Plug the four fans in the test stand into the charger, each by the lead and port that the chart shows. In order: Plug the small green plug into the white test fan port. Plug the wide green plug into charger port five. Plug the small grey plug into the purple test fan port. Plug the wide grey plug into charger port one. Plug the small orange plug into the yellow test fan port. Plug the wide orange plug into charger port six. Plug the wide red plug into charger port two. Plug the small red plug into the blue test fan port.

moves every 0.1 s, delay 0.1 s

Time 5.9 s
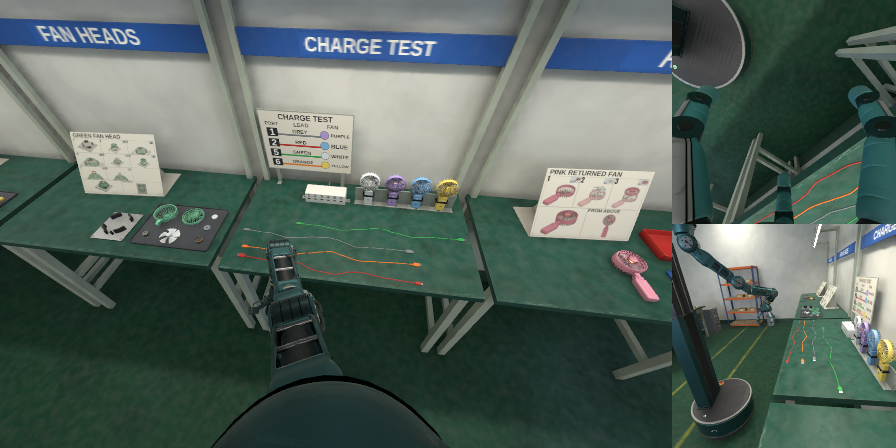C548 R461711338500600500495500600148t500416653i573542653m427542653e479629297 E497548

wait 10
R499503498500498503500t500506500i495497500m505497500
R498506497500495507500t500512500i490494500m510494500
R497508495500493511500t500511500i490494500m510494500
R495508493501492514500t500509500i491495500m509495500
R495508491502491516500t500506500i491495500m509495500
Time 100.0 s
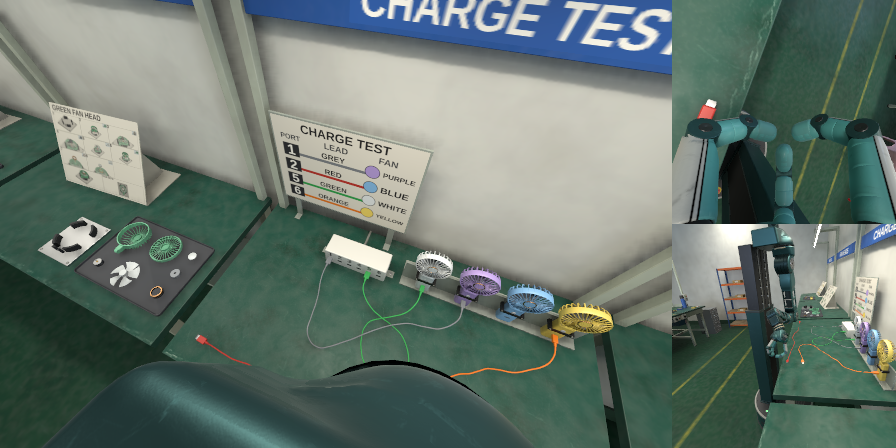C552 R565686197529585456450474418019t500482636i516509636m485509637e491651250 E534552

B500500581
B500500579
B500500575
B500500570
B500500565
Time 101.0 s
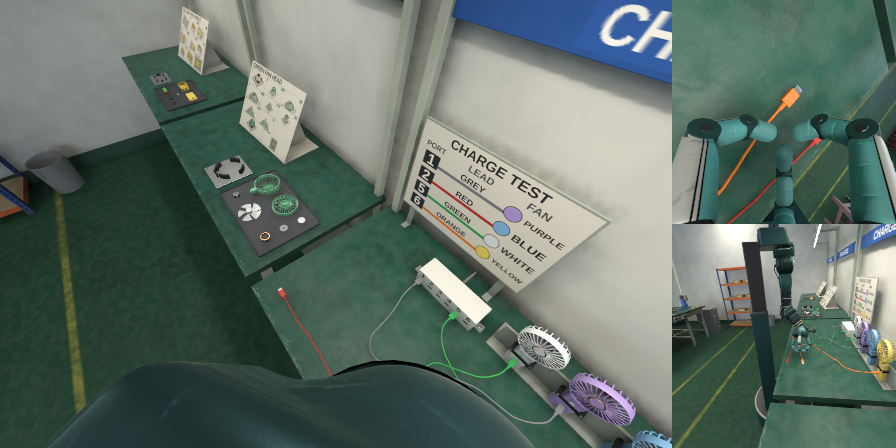C552 R565686196529585456449474418019t500482636i516509636m485509637e492651250 E534552

B500500519
B500500510
R500500499500501500500
hold
R500500500
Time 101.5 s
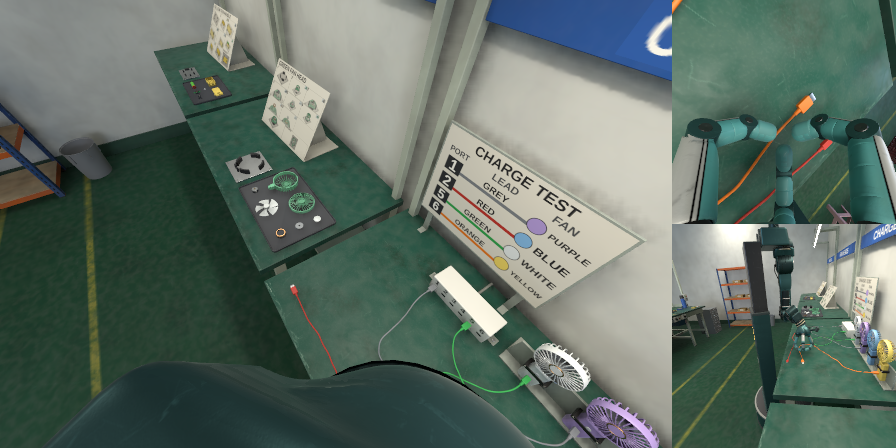C552 R565686196528585456449474418019t500482636i516509636m485509637e492651250 E534552

hold
hold
E493500
E472500
E440500
E407500
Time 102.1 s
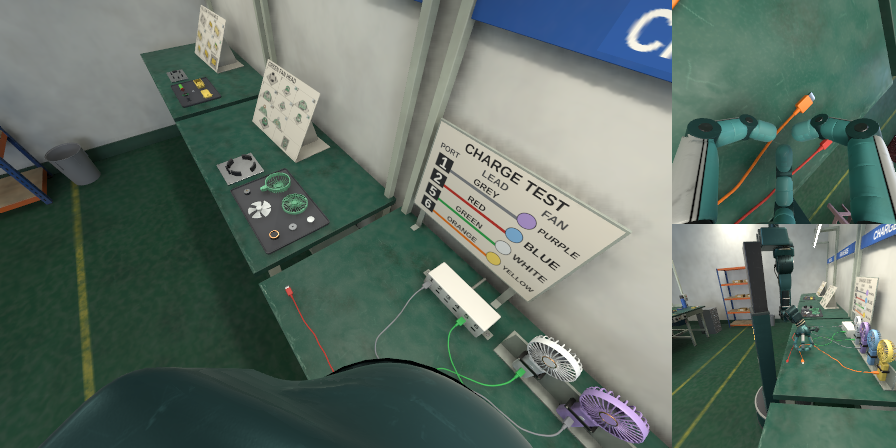C552 R568686206534585460461474411019t500482636i516509636m485509637e489651248 E526552

E379500
E361500
E357500
E365500
E386500
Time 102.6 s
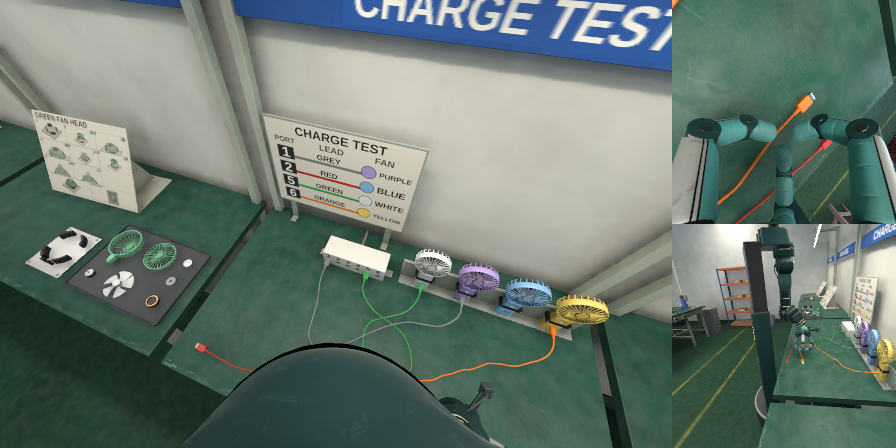C552 R567686253551585489523474406019t500482636i516509636m485509637e478651238 E489552

E417500
E452500
hold
hold
hold
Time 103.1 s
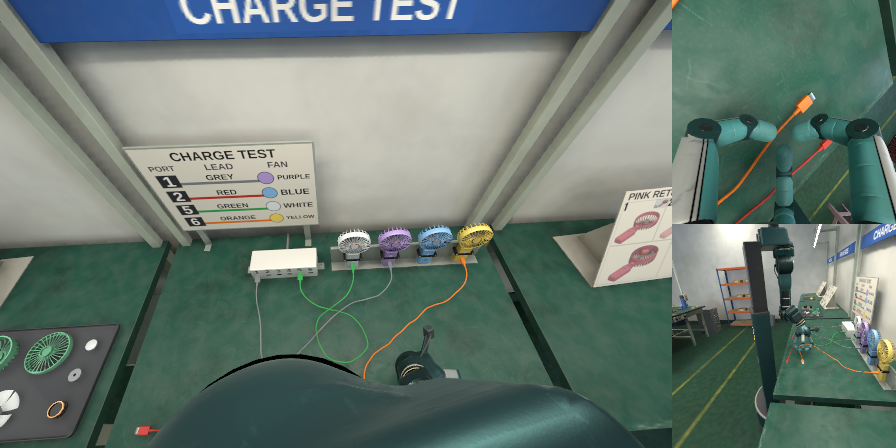C552 R556686272552585505549474417019t500482636i516509636m485509637e476651232 E472552

hold
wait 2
R510503500500498500500
R520505499500497500500
R523507499500497500500
R521508500499496500500
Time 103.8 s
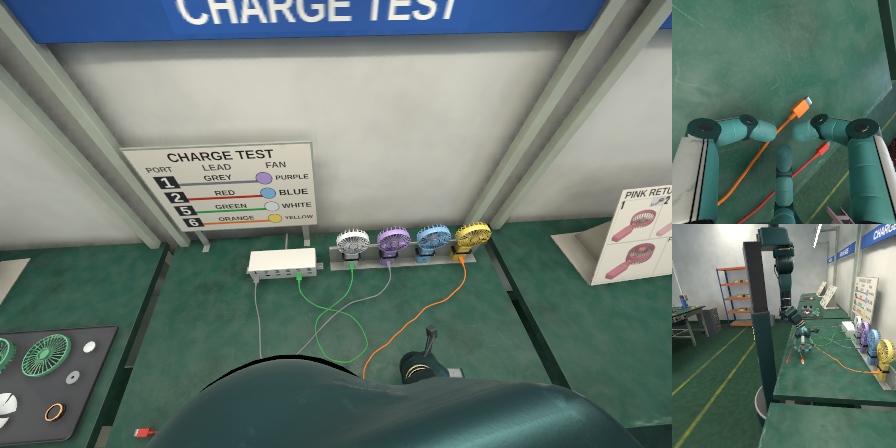C552 R562688272552585506552474418019t500482636i516509636m485509637e481653235 E472552

R517508500499496500500
R513508500500497500500
R507509500500498500500
R502509500
R500506499
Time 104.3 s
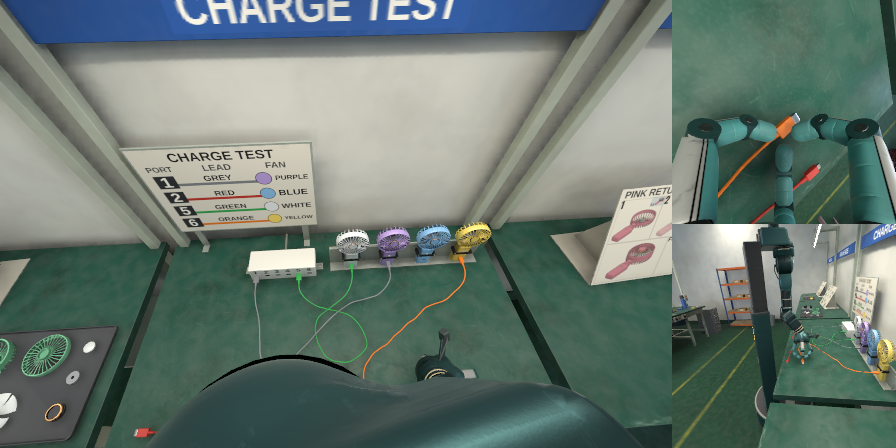C552 R568693272552585509556474421019t500482636i516509636m485509637e486653237 E472552

R499504499t500503500i498499500m502499500
R499503500t500505500i496498500m504497500
R498503500
Rt500504500i496498500m504498500
R498503501t500504500i496498500m504498500
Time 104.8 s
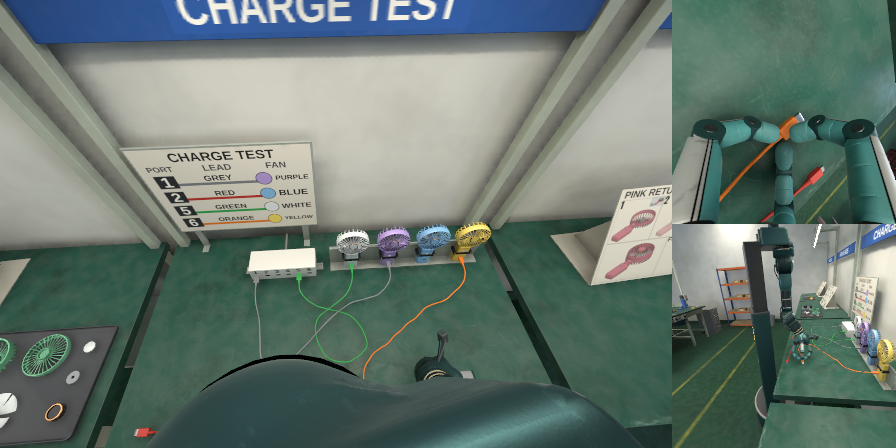C552 R568694271552585508556473422011t500487636i512507636m488507636e486653237 E472552

Rt500504500i496498500m504498500
Rt500504500i496498500m504498500
Rt500499500i498499500m499500500
Rt500504497i495497496m505497496
Rt500508493i490494491m511494490
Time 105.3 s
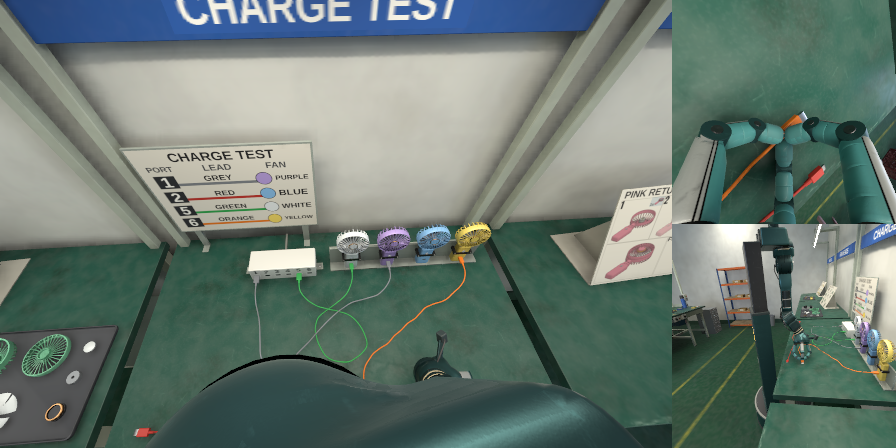C552 R568694271552585508556473422004t500490637i508505637m490506637e485653237 E472552

Rt500511491i487492488m515491487
R500500501t500511492
R499497502
R496491503i489493491
R493486503t500508495i492496495m511494492
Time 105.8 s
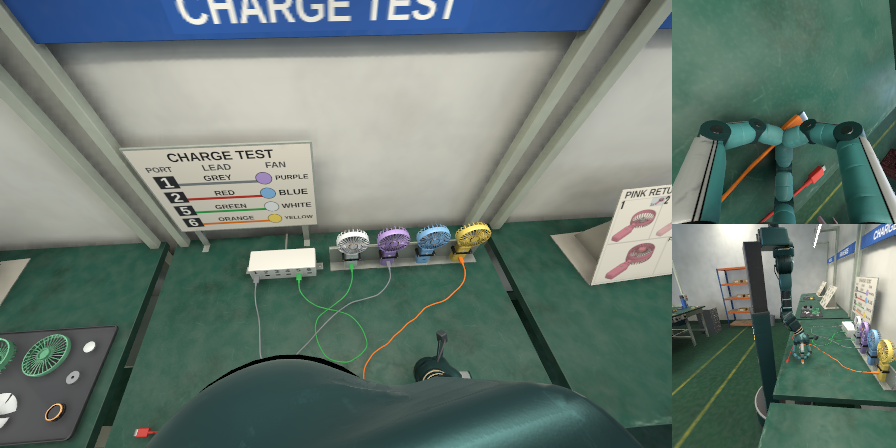C552 R567693272552585508556474422001t500491636i506503634m491505636e485653236 E472552

R488483504
R486483506
R491489504
Rt500509494i492495494
hold
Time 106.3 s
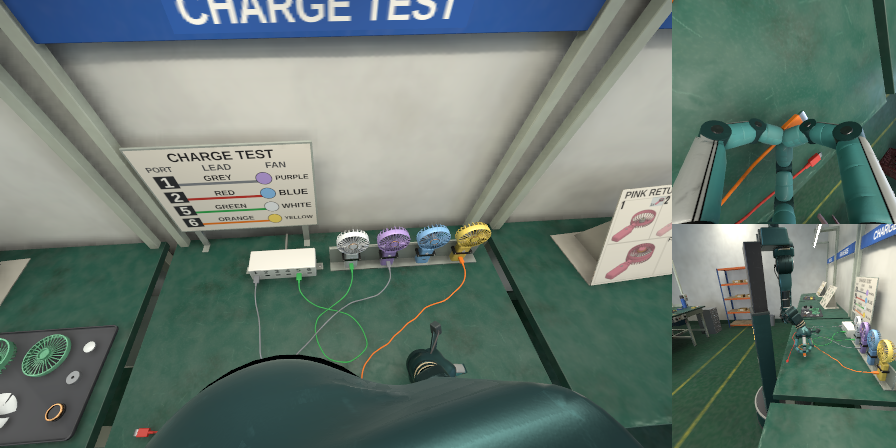C552 R563686274552585508556474422001t500491636i506503634m491505637e483653235 E472552

hold
R499489501i491495493m512493490
R496478503501498500500t500510493
R485481510501492499500m513493490
R474490517502487498500i490494492m513492489
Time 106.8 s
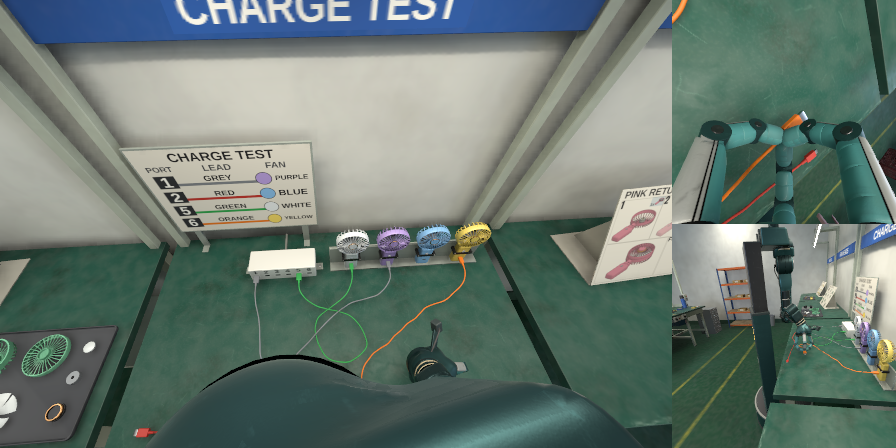C552 R561680275552585511558474423001t500491637i506503634m491505637e484653235 E472552

R467496520502484498500m513493490
R465499521502482498500
R465500522503482498500
R465500522503482498500t500511492m514492488
R466501522503482498500t500510493m513493489
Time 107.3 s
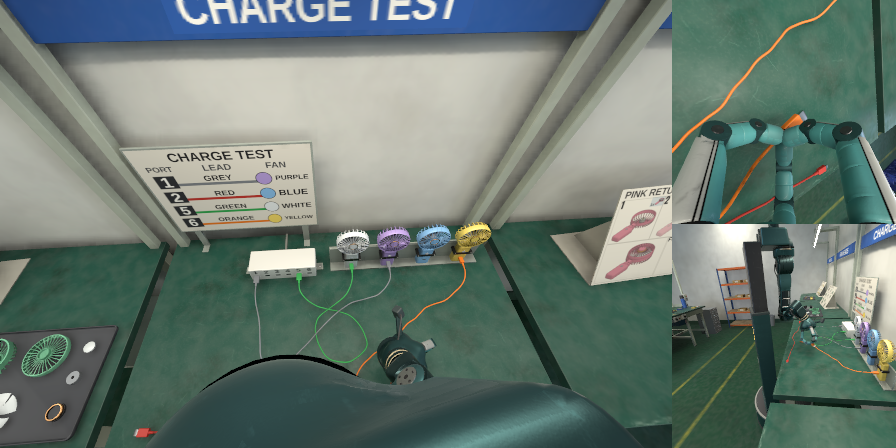C552 R543679287549582529578474443000t500491637i506503635m491505637e475651227 E472552

R466501522503483498500t500511492i489493491m514492488
R465500522503483499500t500512491i487493489m516491486
R465500522502482499500t500511492i489493491m515492488
R466500522503482498500t500513491i487493489m516491486
R466501523503482498500t500514489i486492487m518490484
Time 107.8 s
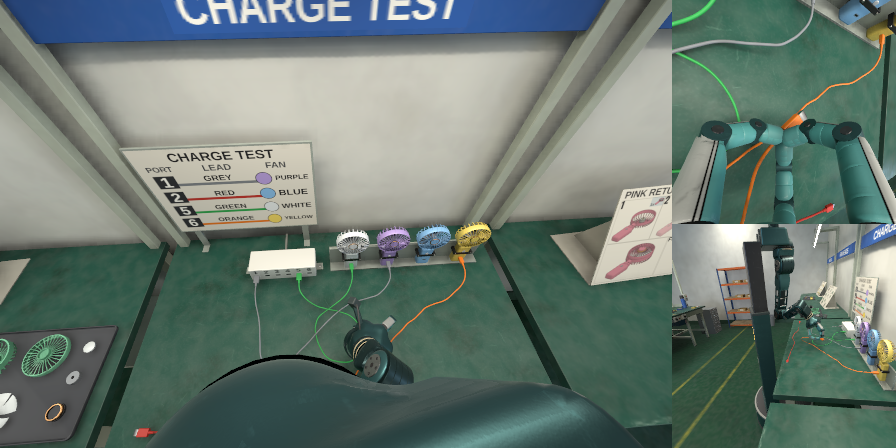C552 R524679299540579547591472470000t500491637i506503635m491505637e477650219 E472552

R466500522503482498500
R466500522503482498500
R466500523503482498500
R467501523502483499500
R466500522502482499500
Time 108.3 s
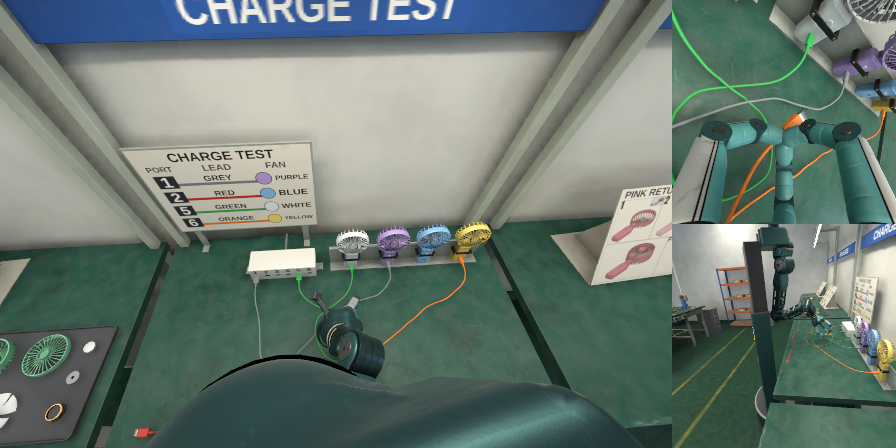C552 R503679313523574563595469502000t500491637i506503635m491505637e485651218 E472552

R466500522503482498500
R466500523503482498500
R467501523502482499500
R467502522502483499500
R470506521502484498500
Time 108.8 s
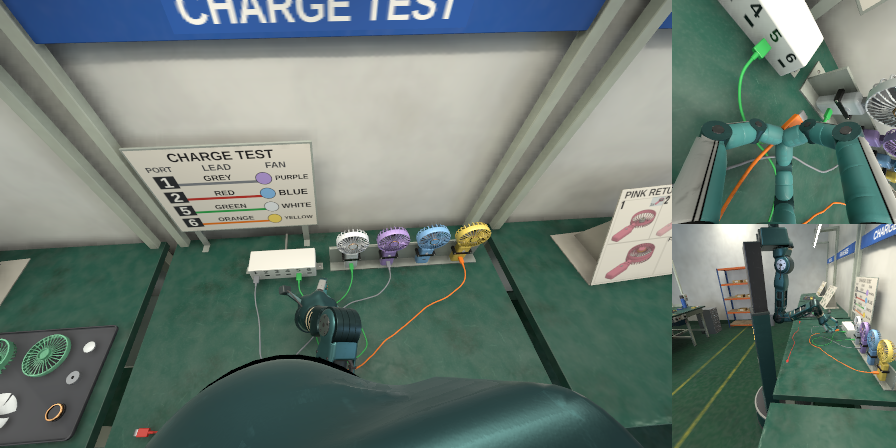C552 R486679325506571570589465528000t500491637i506503635m491505637e491653228 E472552

R480516517502489499500
R491524513
R497523508
R500518504
R501510502
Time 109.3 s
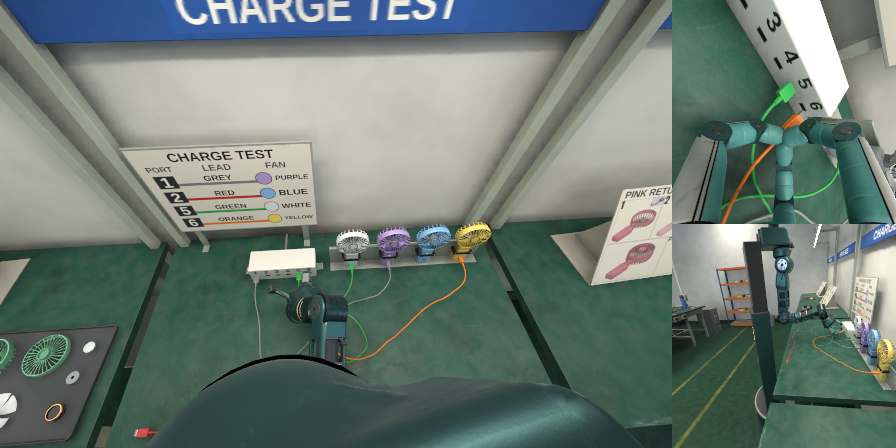C552 R479689332498569572584463538000t500491637i506503635m491505637e492653232 E472552

Rt500511492i489494491m514492488
R500500500i490494492m513492489
hold
R500500500
R500501505500500498500
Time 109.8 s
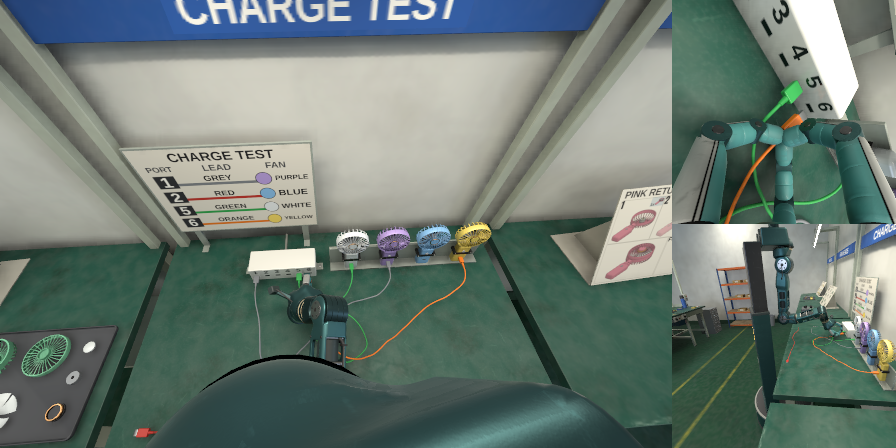C552 R479690332498569572585463538000t500491637i506503635m491505637e492653232 E472552

R500501509
R500500509500500499500
R500500507
R500498505t500512491i488493490m515491487
R500496503t500513490i487492488m516491485
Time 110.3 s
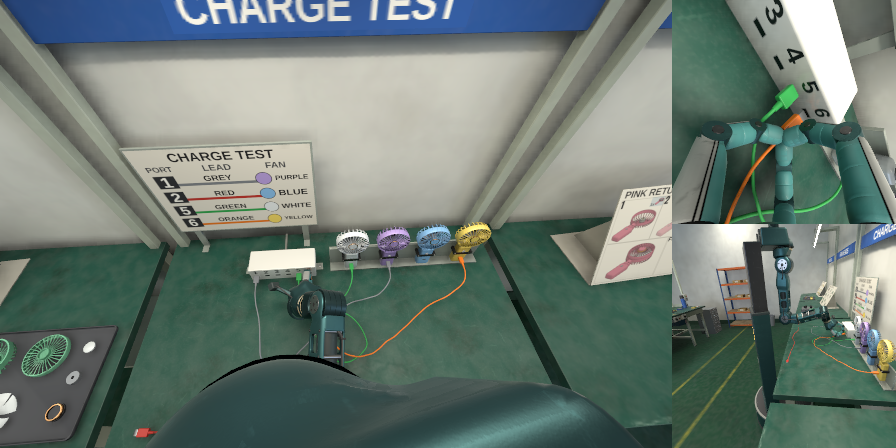C552 R479691336499570572584461539000t500491637i506503635m491505637e492653236 E472552

R500494502t500514489i485492487m518490484
R500492503
hold
hold
hold
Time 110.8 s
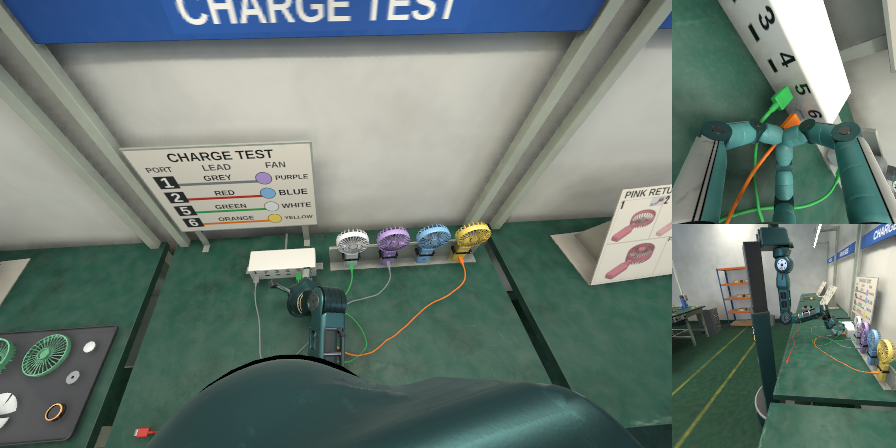C552 R479689336499570571584461539000t500491637i505503635m491505637e492653237 E472552

hold
R499498504t500518485i481489480m522487477
Rt500519484i480488479m523487476
R499498505
R499498507501500500500m524486475
R499498508
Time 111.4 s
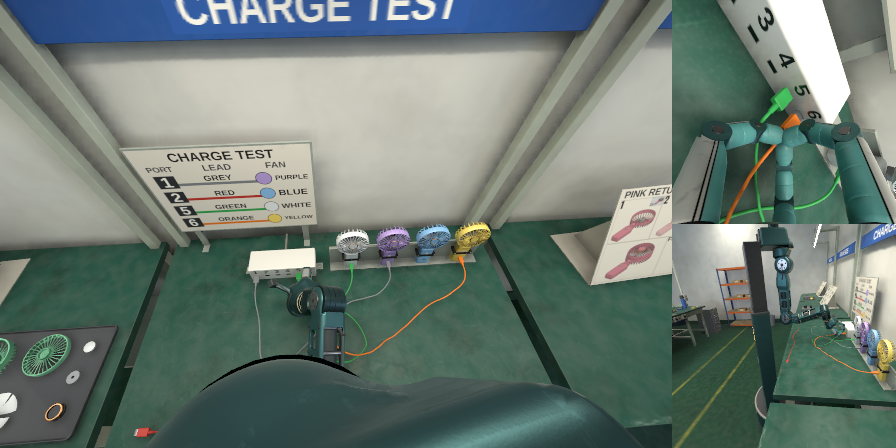C552 R479689337499570571583461539000t500491637i505503635m491505637e492653238 E472552

R499497509
R499497510
R499498511
R499498511
R499497512
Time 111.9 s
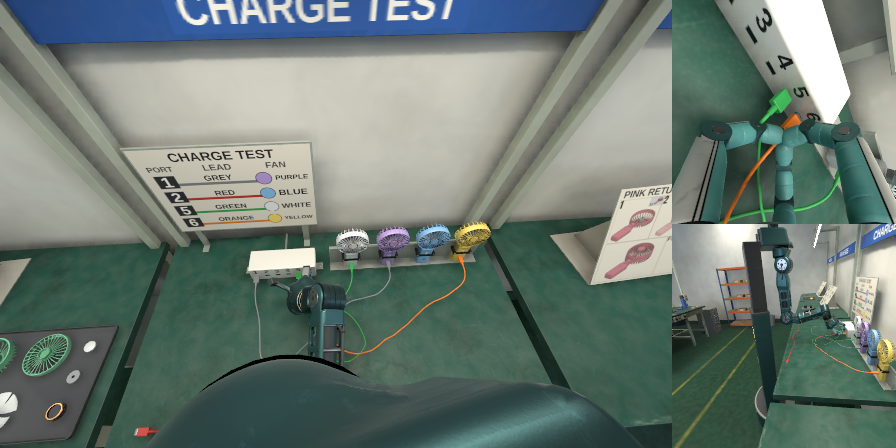C552 R479689338499571571583461540000t500491637i505503635m491505637e492653239 E472552

R499497513
R499497514
hold
R499497510
R499498508
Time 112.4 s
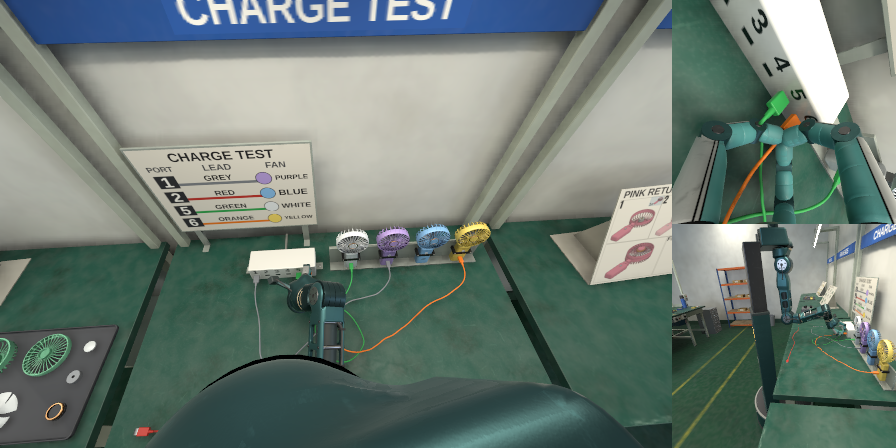C552 R479689339499570571583461540000t500491637i505503635m491505637e492653241 E472552

R499498505
R500498502
R500498500
R499499499
R499499498
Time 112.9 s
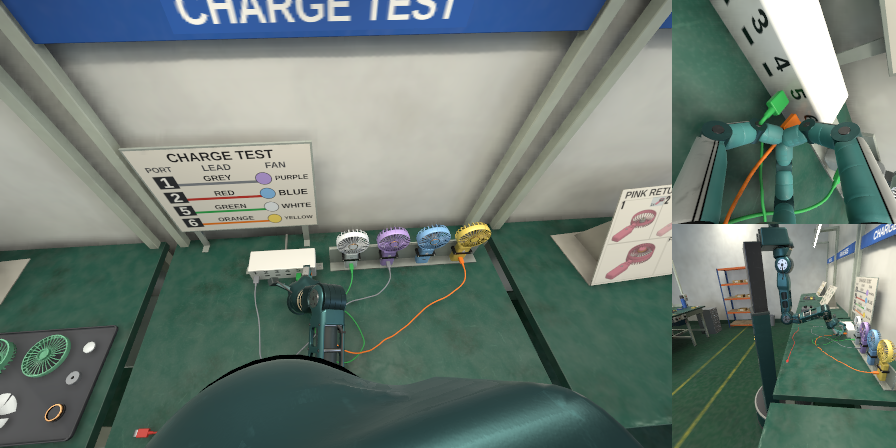C552 R479689337499570572583461539000t500491637i505503636m491505638e492653238 E472552

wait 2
Ri480488478
R500499500t500514488i486492485m518490482
R500499499t500503495i498499495m506497493
R500498498t500494499i507504500m496502498
R500497496t500493500i509505501m494503499
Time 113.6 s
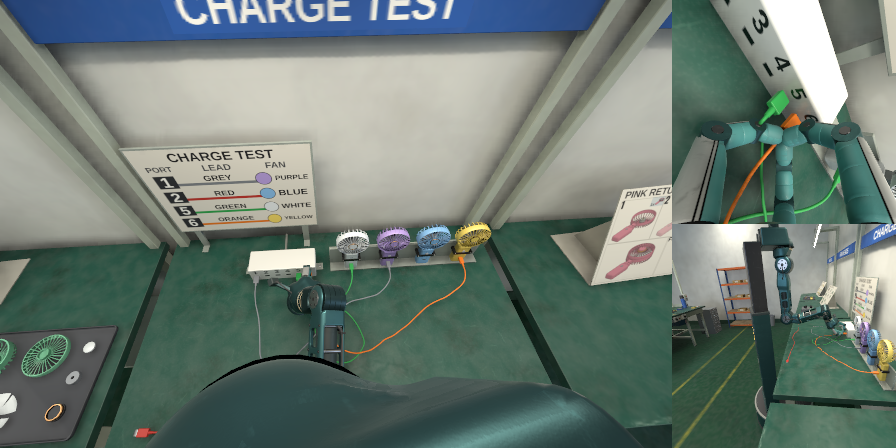C552 R479688337499569572583461539004t500488636i508504634m491505636e492653237 E472552

R500495496t500493500m493504500
R500493494t500495500m496502501
R501493491
R501492487t500501500m501500500
R501491484t500500501i502501500m499501500
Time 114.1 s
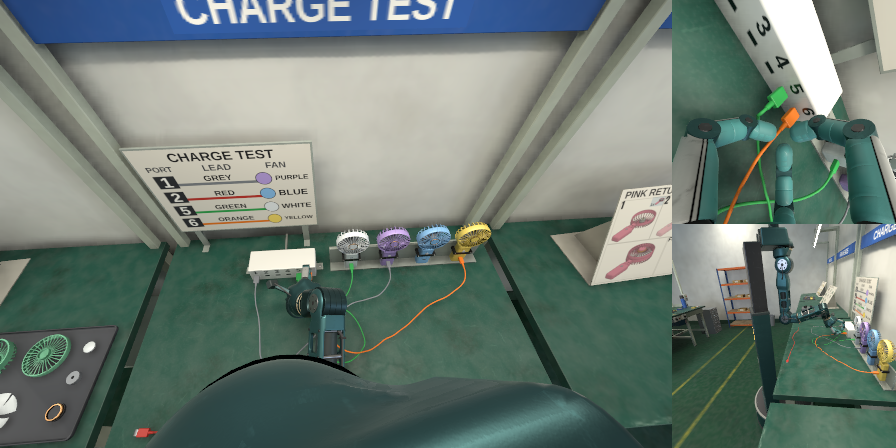C552 R479685333499569572584461539017t500482636i514508637m486508636e492653234 E472552

R499490479499499500500
R494490476498498500500t500499500
R480494474495494499500
R467498472493490498500
R461501470492487498500
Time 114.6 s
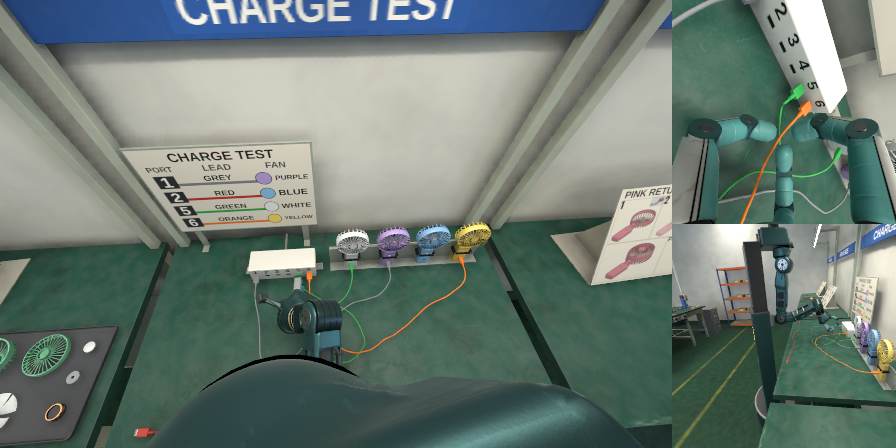C552 R471681320494574567579463548019t500482637i516509637m484509636e493653227 E472552

R459501469492486498500
R459501468492484498500
R461501467493483499500
R463501467495482499500
R465501467496482499500
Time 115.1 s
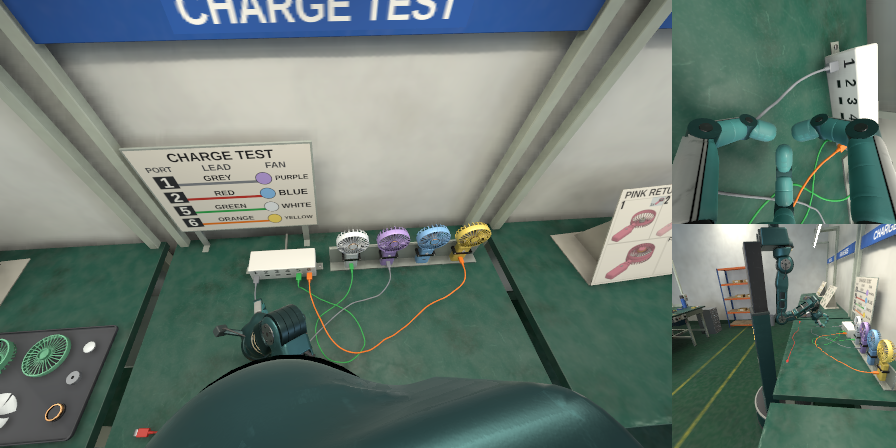C552 R450682302480582554560467573020t500482637i516509637m484509636e497653228 E472552

R468501468497482499500
R470501469498481500500
R471501470499481500500
R473501471499481501500
R476501471499481501500
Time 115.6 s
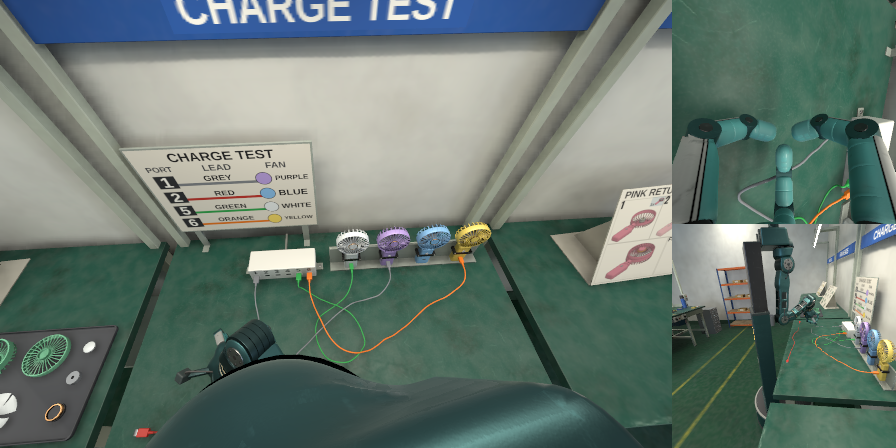C552 R433682285465583542532468589020t500482637i516509637m484509636e500653230 E472552

R477501471500481501500
R477500472500481502500
R478500472500481503500
R479501473499482503500
R480501473499482503500
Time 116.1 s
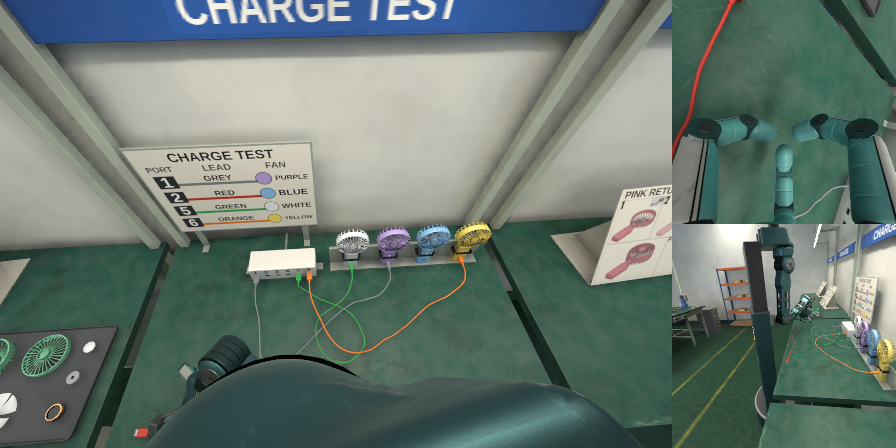C552 R420683269450582527500468595020t500482637i516509637m484509636e499653233 E472552

R480501473500482503500
R481501474500482503500
R481500475499482503500
R482501476499482503500
R484501478499485503500
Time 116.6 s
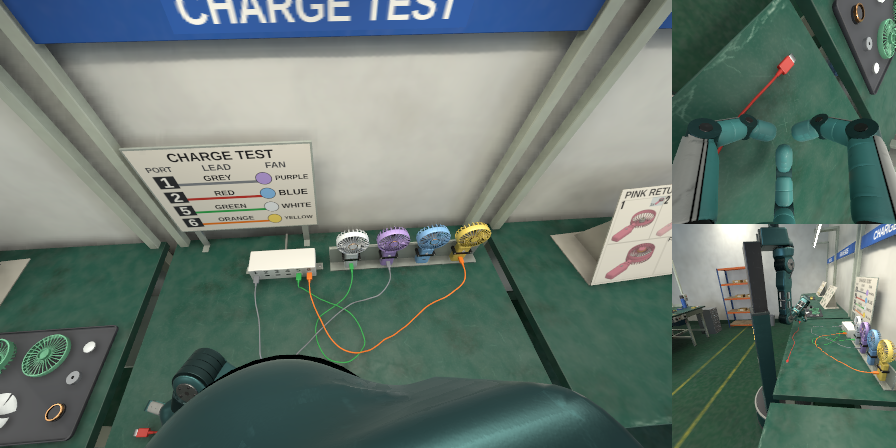C552 R410683254439579508471468590020t500482637i516509637m484509636e495653237 E472552

R487502482499488502500
R492506488499491502500
R495509493499495501500
R498507497
hold
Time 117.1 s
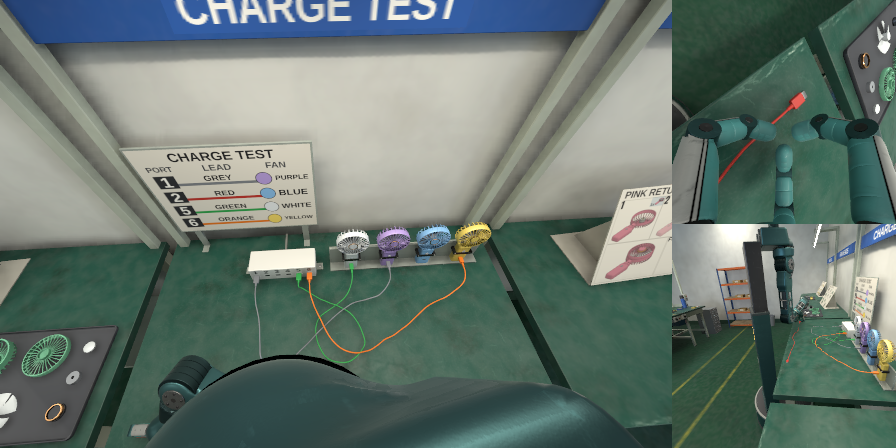C552 R405686248437577499460468586020t500482637i516509637m484509636e493653238 E472552

hold
hold
R490503500500500498500
R479505499500500495500
R476507499500500494500
R478508499500500494500
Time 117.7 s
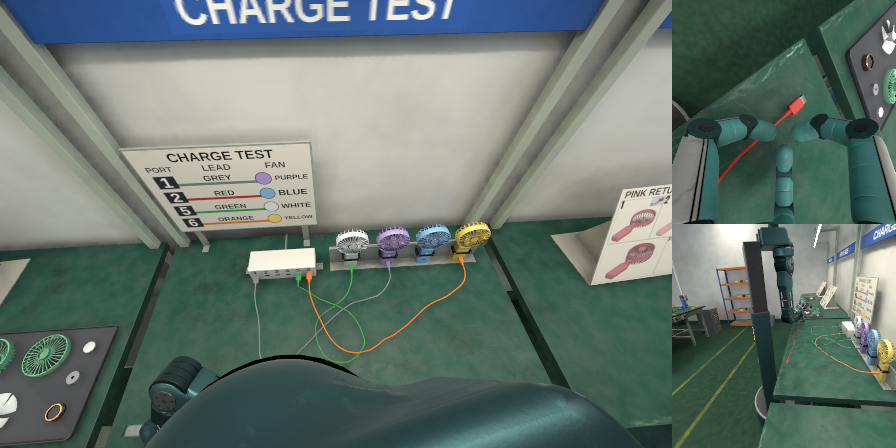C552 R400688248440580499458470586020t500482637i516509637m484509636e485653241 E472552

R482508499500500494500
R487508499500500494500
R493508500
R497508500
R500507500
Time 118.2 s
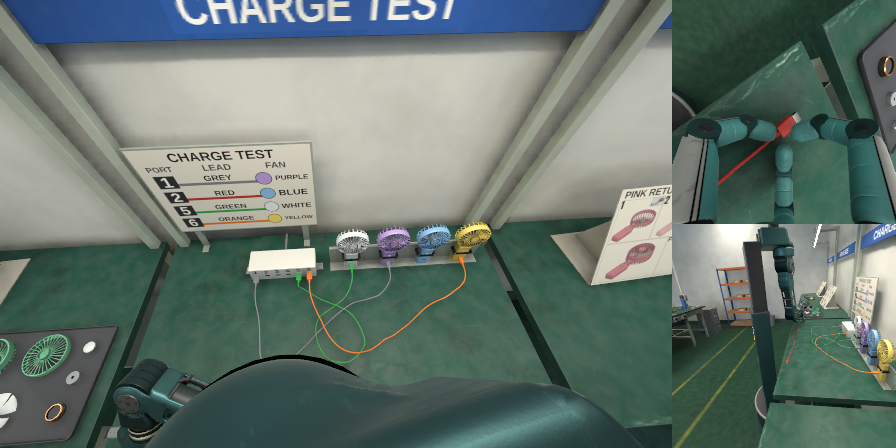C552 R393692248447585499456474586020t500482637i516509637m484509636e477652243 E472552

R501505500t500503500i497499500m502499500
R502503500t500505500i496497500m504497500
R503503500t500505500
Rt500505500i495497500m504498500
Rt500504500i495497500m504498500
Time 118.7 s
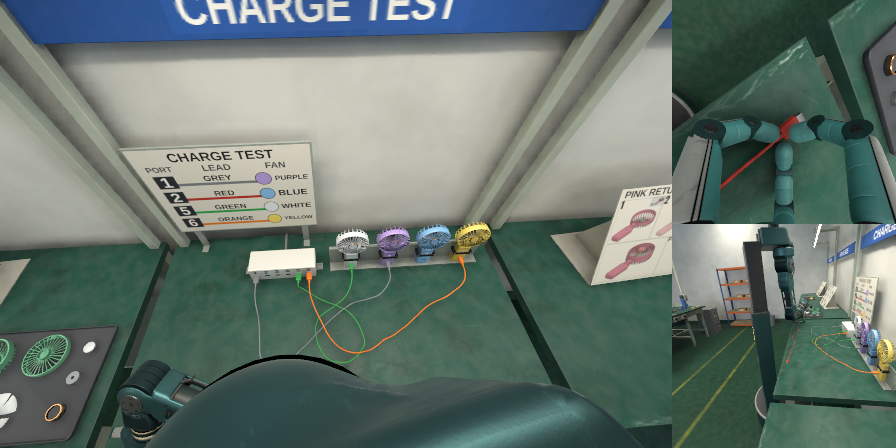C552 R393694248447585499456473586011t500487636i512507637m488507636e477652243 E472552

Rt500504500m504498500
Rt500505500i495497500m504498501
Rt500501499i499499499m501500499
Rt500504495i494497495m506496494
Rt500508492i489494490m512493489
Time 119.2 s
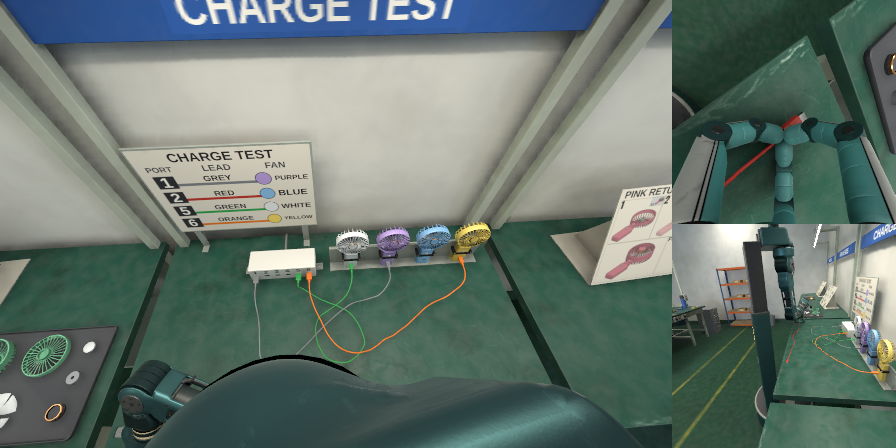C552 R393694248447585499456473586004t500490637i508504637m490506637e477652243 E472552

Rt500512491i486492487m515491487
R500500499i487493490
R500497499499501500500
R502491501500507502500
R506485505500513504500t500509494i491495493m511494491
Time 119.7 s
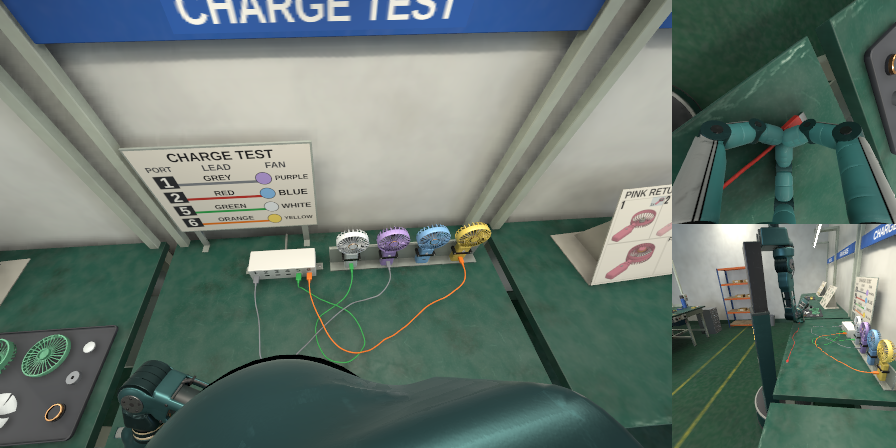C552 R394693248447585500457474587001t500491636i505503635m491505636e479652243 E472552

R510483509500517505500
R511483510501517505500
R507489506501511503500
R502496502
hold
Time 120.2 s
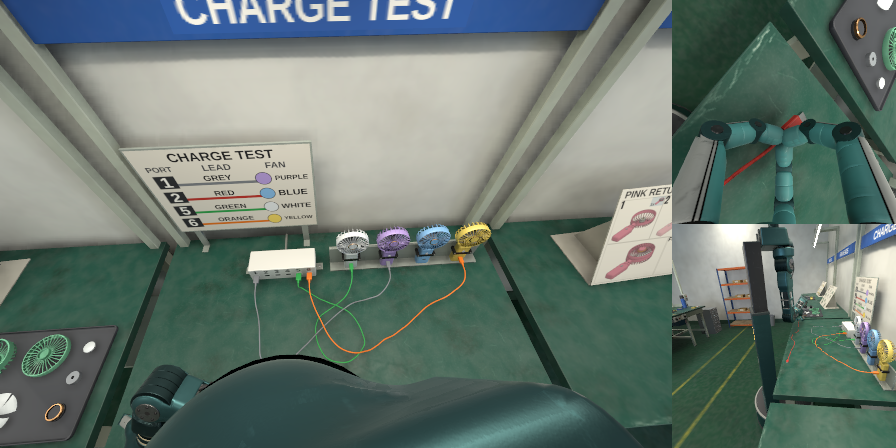C552 R397686252443581514482471594001t500491636i505503635m491505637e486653240 E472552

hold
hold
R501489501500501500500
R503478505500502500500i490494492m512493490
R510480517501508501500
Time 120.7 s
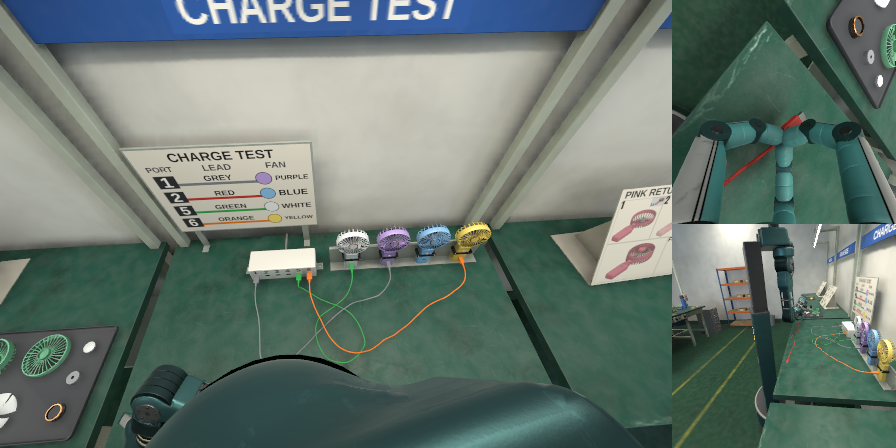C552 R398683252443581515482471594001t500491636i505503635m491505637e486653241 E472552

R519490529502514501500
R524497535502517502500t500511492i488493490m514492488
R525499537502518502500i489494491m513493489
R525500538502518502500i487493490m514492488
R525501538503518501500t500513491i486492488m516491486
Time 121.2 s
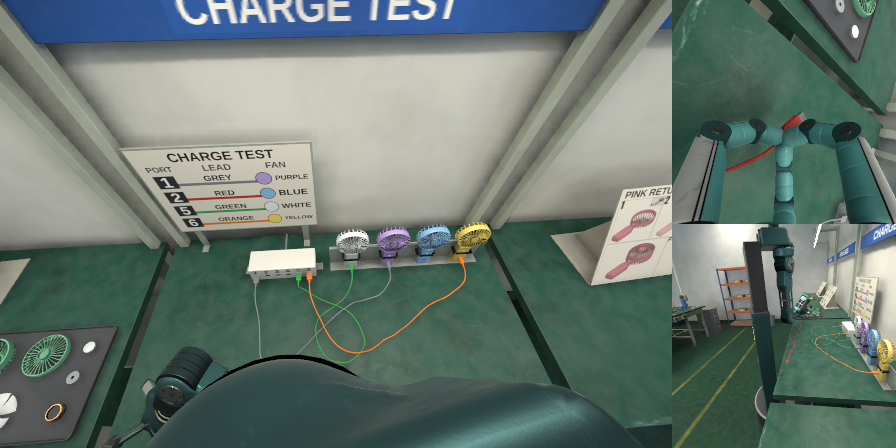C552 R410678271448579534512468594001t500491637i505503635m491505637e494653237 E472552

R524501537503519501500t500513490i485491487m517490485
R524500537503519502500
R525500538503519502500t500514489
R525500538503518502500
R524500538503518502500
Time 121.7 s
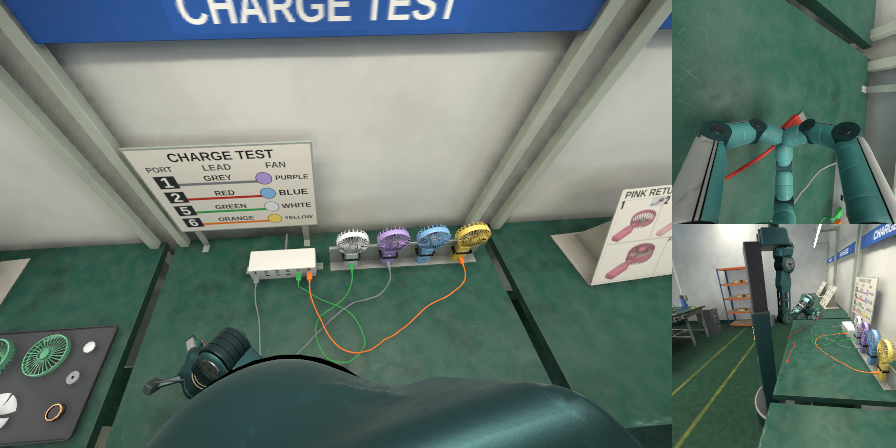C552 R423679290459576551541465584000t500491637i505503635m491505637e498653233 E472552

R524501538502519501500
R524501538502519501500
R524501538503518501500
R524500538503518502500
R524500538503519502500m517490484
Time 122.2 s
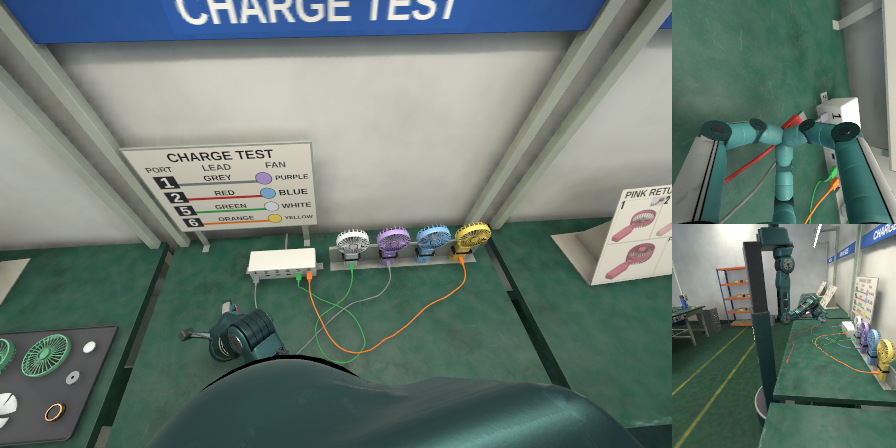C552 R436679311477572565567464564000t500491637i505503635m491505637e495653234 E472552

R523502538502518501500
R521505536502516501500
R514515527502511501500
R507524517501506500500
R502524509501502500500
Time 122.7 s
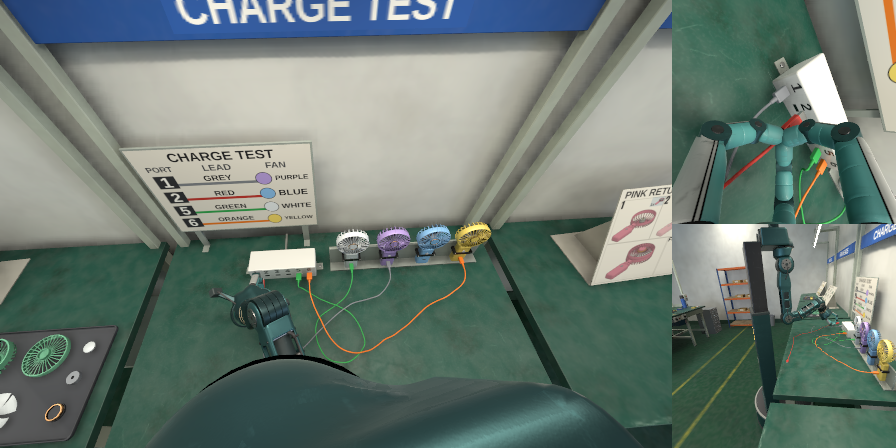C552 R447684329494570571583464543000t500491637i505503635m491505637e493653238 E472552

R500518505
R499511502t500513491i487492488m515491486
Rt500510493i489494491m513493489
hold
hold
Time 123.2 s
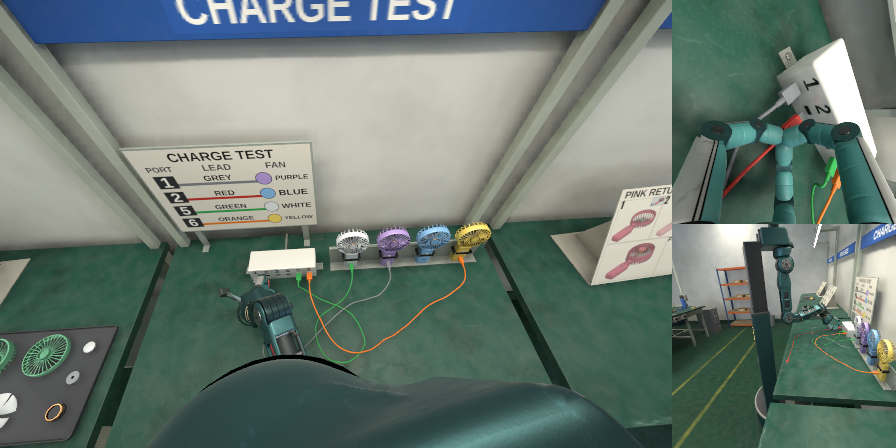C552 R447690331494569572583464542000t500491637i505503635m491505637e493653238 E472552

hold
R500501503500502496500
R500501506500503494500
R499500506500502495500
R499500505500501498500
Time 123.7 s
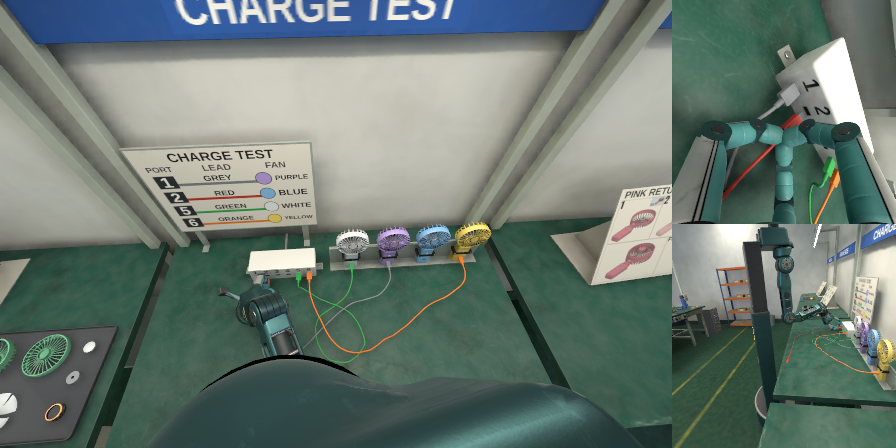C552 R447690333500570572582459540000t500491637i505503635m491505637e491653241 E472552

R500499504t500512491i488493489m514492487
R500497503t500513491i486492488m516491486
R500495503t500514489i485491486m517490484
R500494503
R500495503
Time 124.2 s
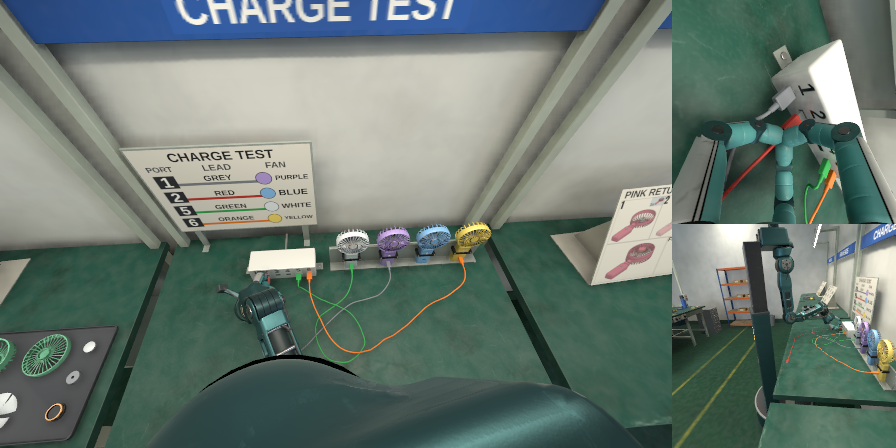C552 R447689334501570572582459539000t500491637i505503636m491505637e491653242 E472552

hold
hold
R499499503t500516487i482490483m520489481
R499499504t500519485i480488479m523487477
R499499505t500519484i479488478m523487476
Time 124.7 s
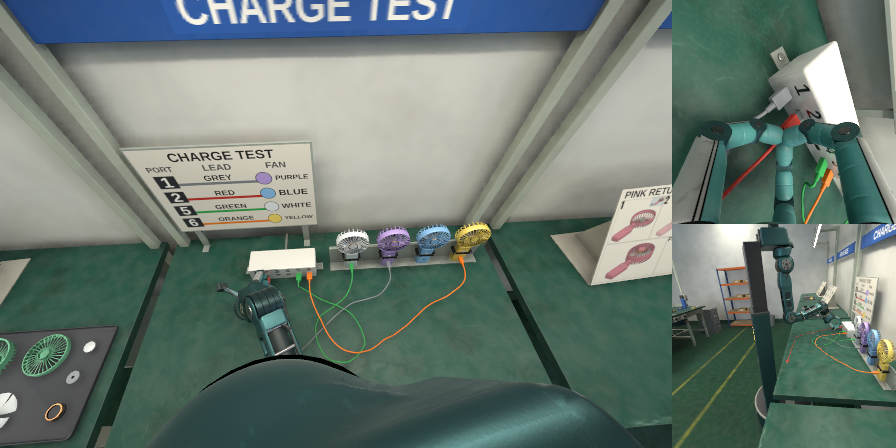C552 R447689334501570571582459539000t500491637i505503636m491505637e490653242 E472552

R499499506
R499498508
R500498509
R500499509
R499499510
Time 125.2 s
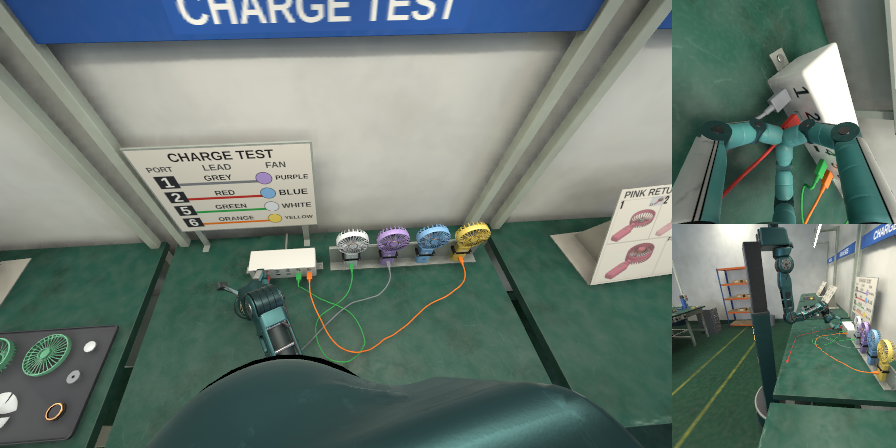C552 R447689335501570571582459540000t500491637i505503636m491505637e490653244 E472552

R499498511
R499498512
R499498513
R499499511
R499498511
